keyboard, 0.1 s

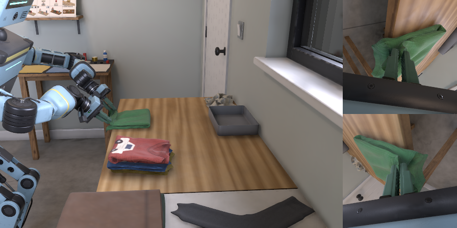R -287 561 1382, 64 67 37, -71 70 -3, 4. L -290 562 1526, 68 67 -28, 71 -70 5, 8. Base. Camera 602, 0 36 93, 100 0 0

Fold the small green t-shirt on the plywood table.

R> a1 s1 z15 L> z4
